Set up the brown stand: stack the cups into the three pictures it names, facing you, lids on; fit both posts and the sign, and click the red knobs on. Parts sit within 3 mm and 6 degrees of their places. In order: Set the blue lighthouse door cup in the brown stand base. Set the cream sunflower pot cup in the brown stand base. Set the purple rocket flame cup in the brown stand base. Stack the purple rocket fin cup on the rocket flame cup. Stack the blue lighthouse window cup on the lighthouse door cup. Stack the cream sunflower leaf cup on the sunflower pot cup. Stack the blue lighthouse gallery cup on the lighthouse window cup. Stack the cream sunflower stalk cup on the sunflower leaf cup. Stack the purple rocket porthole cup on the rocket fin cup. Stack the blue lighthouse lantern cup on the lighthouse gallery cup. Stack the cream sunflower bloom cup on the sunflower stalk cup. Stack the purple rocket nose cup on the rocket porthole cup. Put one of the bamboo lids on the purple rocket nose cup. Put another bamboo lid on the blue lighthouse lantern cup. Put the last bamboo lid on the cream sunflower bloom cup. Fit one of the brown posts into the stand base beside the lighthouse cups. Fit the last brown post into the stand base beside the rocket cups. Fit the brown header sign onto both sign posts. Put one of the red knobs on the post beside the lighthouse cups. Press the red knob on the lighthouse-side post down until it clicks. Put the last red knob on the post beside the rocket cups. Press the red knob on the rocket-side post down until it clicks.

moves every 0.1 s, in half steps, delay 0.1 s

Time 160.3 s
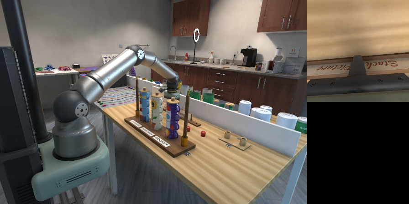C518 R534601526501600500444500583000e478508464

R500458500
R500476500
R500492500
hold
hold
R507494495500512500540
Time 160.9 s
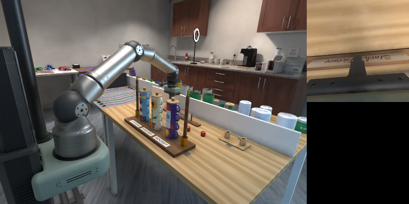C518 R534593526500600500444500583000e477503462

R516484486500528500540e496496500
R525476477500544500537
R530472470500558500500
R537470465500570500500
R541472462499576502500
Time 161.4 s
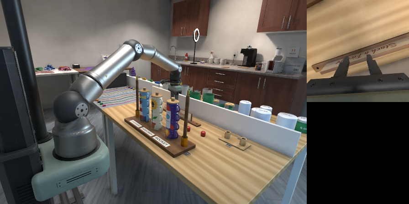C518 R539588521500600500473500596044e477502461

R541480462500576500500
R542486460500576500500
R542490460500576500500
R542498460500576500500
R536502464500570500500
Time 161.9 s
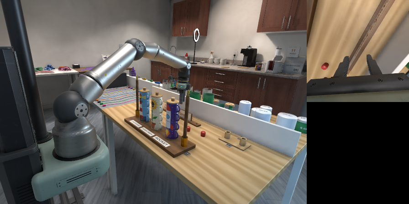C518 R550583511500600500544500590044e480501459

R531504468500560500500
R524504478500544500500
R515504487500528500500
R508502493500514500500
hold
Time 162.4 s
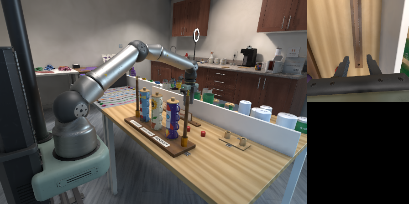C518 R558584503500600500581500558044e483503458

hold
hold
R490504515
R480506532
R465510554
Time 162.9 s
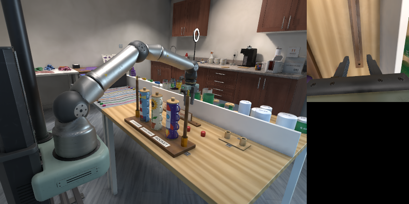C518 R557584505500600500582500557044e482504459

R455514565
R449516573
R452518570
R457522564
R465528552
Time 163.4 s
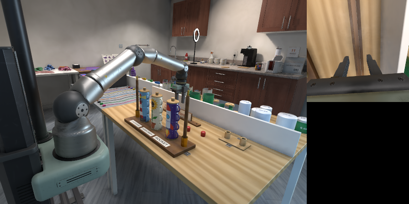C518 R545588521500600500582500557044e478509465

R477534533
R490540515
R497538505500500500500
R499532502
R500516500
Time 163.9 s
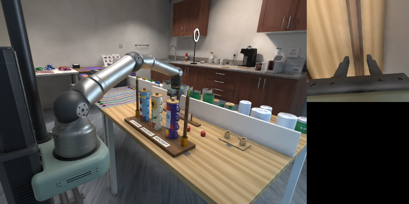C518 R540597529500600500582500557044e476516469

hold
hold
R500500500
R500500500500500500460
R500500500500500500460
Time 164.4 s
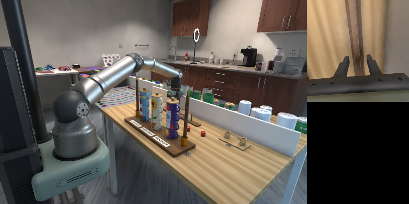C518 R540599529500600500582500557043e476517470

R500500500500500500471
hold
R500496500
R500480500
R499456497
R495428488
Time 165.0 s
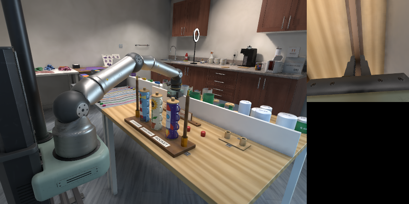C518 R540598529500600500582500557011e476517469

R488408479e471438486
R479404461
R474410445
R468416433
R463420430
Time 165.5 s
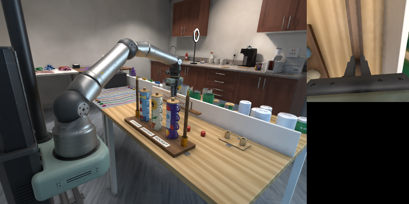C518 R536575521500600500582500557011e468498464

R464422429498498499500
R465420427
R465420427
R465422427
R464422429
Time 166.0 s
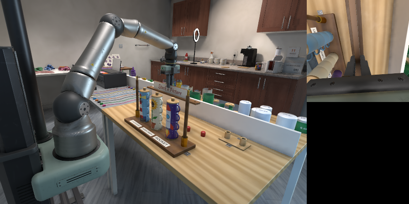C518 R526554501501600500582499557011e455476448

R465420427500498500500
R465420427
R465420427
R465422427
R465426427
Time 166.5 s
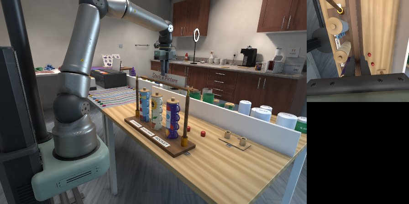C518 R517533481501600501581499558011e445461426

R466446430499498502500
R469474436
R480504459
R492522485
R499520502498500499500
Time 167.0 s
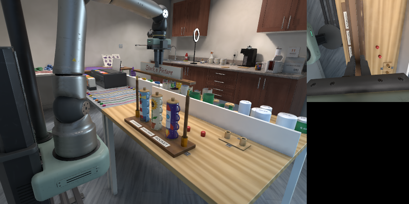C518 R508522464500600500581500559011e440454406

hold
hold
hold
R500508500
R500520500
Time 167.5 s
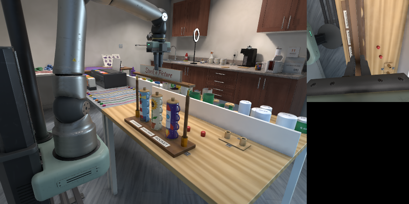C518 R508525464500600500581500559011e440455406

R502522501
R502518501
R500518500
R500520500
R500520500
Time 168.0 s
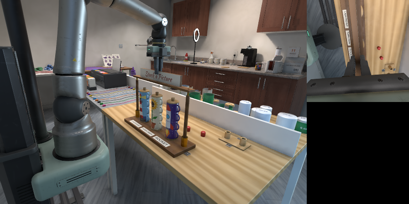C518 R508531464500600500581500559011e440455408

R500520500
hold
R500502500
hold
hold
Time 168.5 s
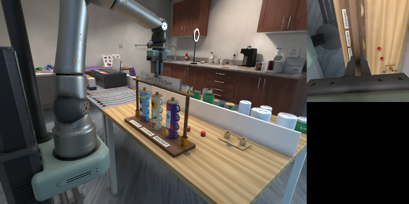C518 R508534464500600500581500559011e440455408

R500500500500500500533
hold
hold
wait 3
R500496500
R500486500e497484501
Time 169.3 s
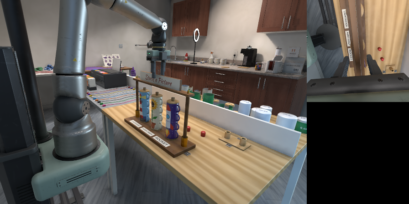C518 R508534464500600500581500559044e440455408

R500470500e499468502
R500456500e498458499
R500448500e499458497
R500452500e499458497
R500460500e500460500
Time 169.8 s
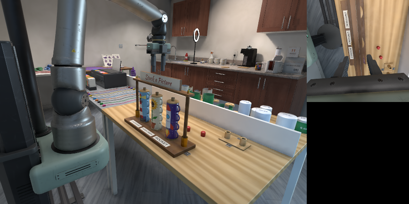C518 R508525465500600500581500559044e440447408

R500462500e500460500
R498460499e500460500
R500460500e500460500
R500468500e501460503
R500484500e500470504
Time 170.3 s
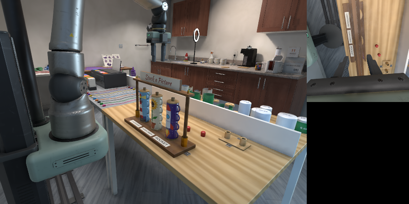C518 R508514464500600500581500559044e440436408

hold
hold
hold
hold
R504500500500500500506
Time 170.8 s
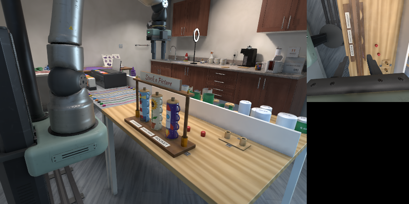C518 R508512464500600500581500559044e440432409

R517510502
R534524503
R557542506
R572560507
R579578508
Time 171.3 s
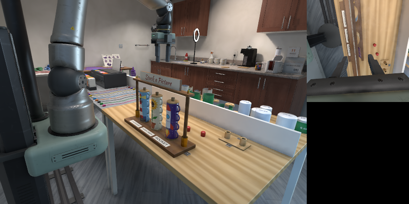C518 R515517465500600500581500559050e443434417

R579588508
R575596506
R566604506
R557608506
R551610505
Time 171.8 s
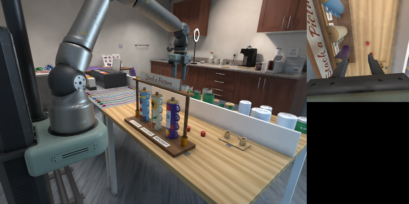C518 R536542467500600499581501559050e459446437

R547612505
R545614504
R538616505
R531616504
R521608503e547564527
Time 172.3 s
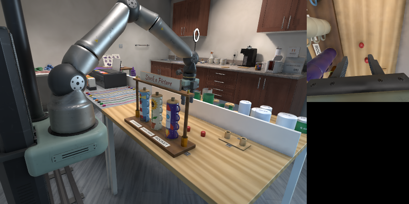C518 R549573468500600499581501559050e477463448

R513594502e536556522
R504568502e525540512
R500544500e515524505
R500520500e505510503
Re502504501
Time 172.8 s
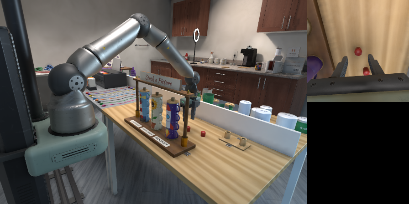C518 R552595468500600500581500559050e486477453

hold
hold
R500516500502498501500
R500536500
R501548498
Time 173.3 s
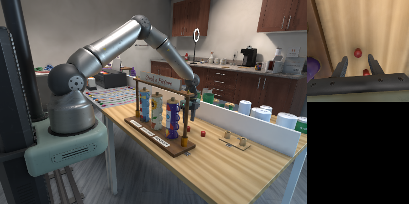C518 R552598469500600501580500560050e487478453

R500548500
R500542500
R502532501
R500516500
hold
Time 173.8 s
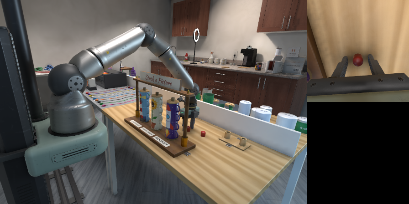C518 R552609468500600500580500560050e491485454

hold
R500500500
R500500500500500500460
R500500500500500500460
R500500500500500500461
hold
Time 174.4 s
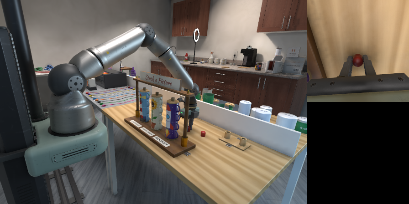C518 R552609468500600501580500560026e491485454

R500498500
R498482504
R493460510
R481438529498500499500
R472426548
R459420565
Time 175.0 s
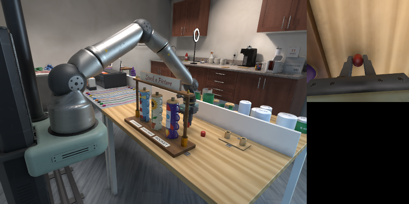C518 R550601471500600500580500560025e487480455

R453420573
R450420578
R452420579
R452420579
R450420578
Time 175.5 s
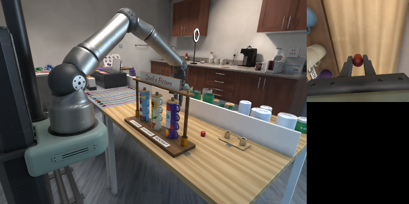C518 R538579491500600500580500560025e470470458

R447420576e448480510
R442420572e449482508
R439418566
R434418557
R424416545
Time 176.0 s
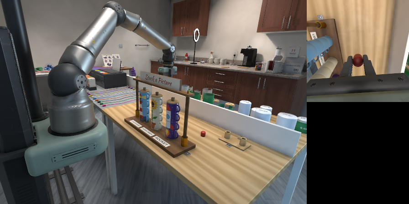C518 R521555513500600500580500560025e453462459

R416420530
R408426506
R405432485
R401440465
R402454454
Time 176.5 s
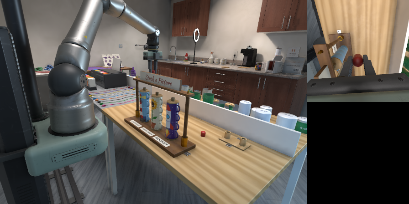C518 R499536516501600500580499560025e441452451

R411482454
R427510462
R460528478
R486532493
R498522499
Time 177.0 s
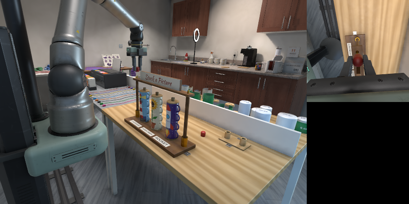C518 R478533506500600500580500560025e431441436

hold
hold
hold
R502510501
R502520501
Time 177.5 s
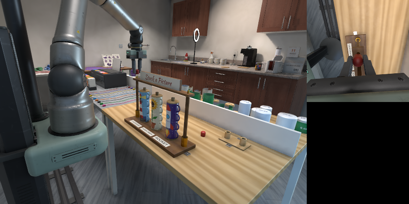C518 R478535506500600500580500560025e431441437

R502522501
R500520500
R500518500
R500514500
R500508500
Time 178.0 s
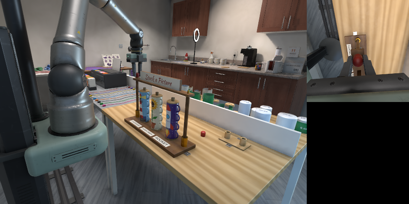C518 R478541506500600500580500560025e431443439

hold
hold
R500502500500502500513
hold
hold
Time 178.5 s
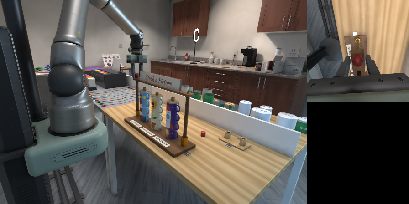C518 R478542506500600500581500559038e431443439

hold
R499490502
R499474502
R500466500e494494490
R501468498
R500478500
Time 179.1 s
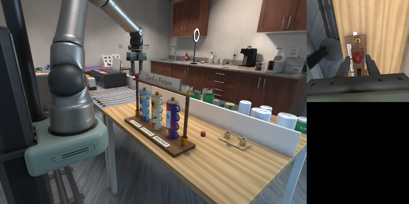C518 R478537506500600500581500559038e430442438

R500490500
hold
R500500500
hold
R500500500500500500462
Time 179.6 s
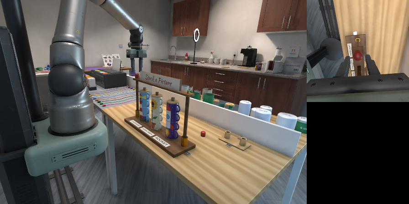C518 R478534506500600500581500559038e430441437

hold
hold
hold
R500504500
R500512500500498500500
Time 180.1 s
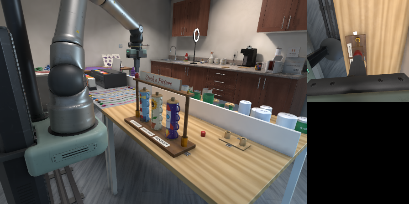C518 R478534506500600500581500559000e430441437

R500518500
R500520500
R498522499
R498530499
R498532499
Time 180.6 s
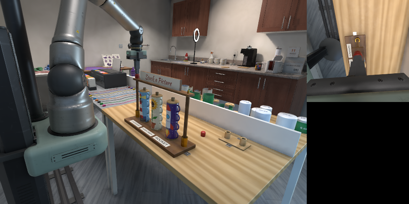C518 R478536506500600501580499560000e430442438

R499534497
hold
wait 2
R498522499
R498512499
R498502499497500501500
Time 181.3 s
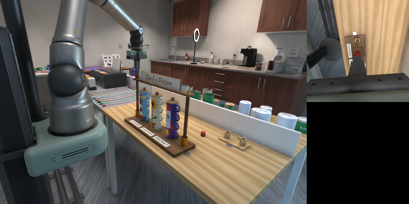C518 R478536506500600501580500560000e431442437

R498496499
R500494500
hold
hold
hold
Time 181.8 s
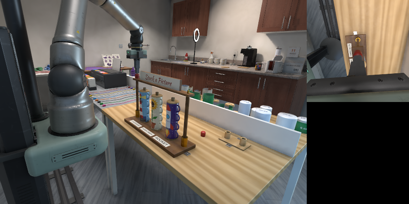C518 R478535506500600500580500560000e431442437

hold
R500500500500500500538
hold
hold
hold
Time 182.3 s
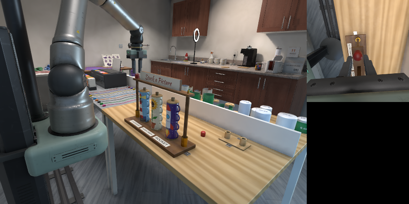C518 R478535506500600500580500560038e431442437

R500504500
R500518500
R500530500
R498532499
R498524499
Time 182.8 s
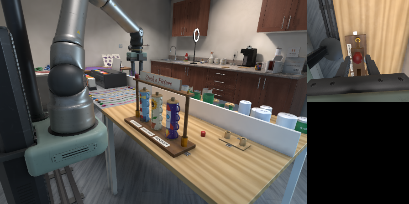C518 R478540506500600500580500560038e431442439

R500512500
hold
hold
R500500500500500500462
hold
hold
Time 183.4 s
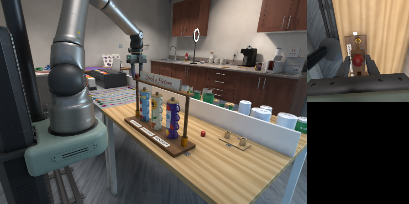C518 R478542506500600500580500560036e431443440

hold
hold
R500496500
R500492500
R500490500
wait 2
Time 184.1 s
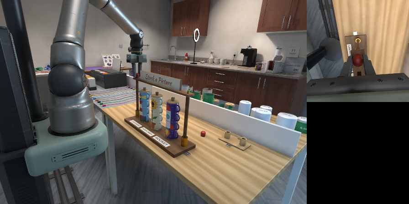C518 R478541506500600500580500560025e431443439

R500504500
R500510500
R500508500
hold
hold
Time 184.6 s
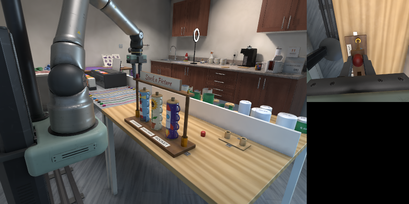C518 R478542506500600500580500560025e431443440

hold
R500502500500500500525
hold
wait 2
R500496500
R500480500
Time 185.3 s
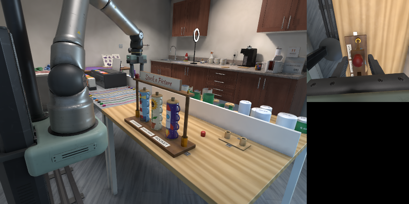C518 R478542506500600500580500560050e431443440

R502456501
R504426497
R513408491
R546422474
R582452456
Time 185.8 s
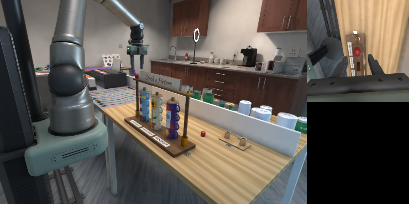C518 R479527505500600500580500560050e431440434

R602488443
R606514438e533506510
R605530440
R604538442
R602546441
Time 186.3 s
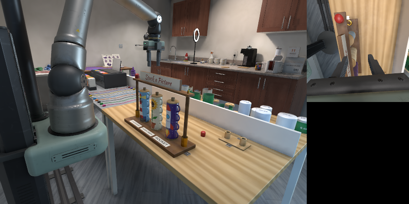C518 R506524490500600500580500560050e440440434

R599554444
R595562447
R592568449
R587576449
R584580452
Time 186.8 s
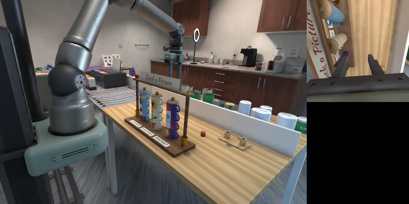C518 R533540475499600500580501560050e456448441

R582582456
R580586455
R578588456
R577588457
R570594461e573570505
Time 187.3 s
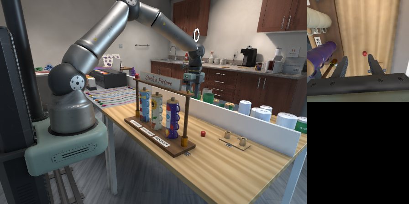C518 R555563463499600499580501560050e478462446

R561600466e567574504
R541600476e556568503
R522594486e542558505
R509570495
R502546501
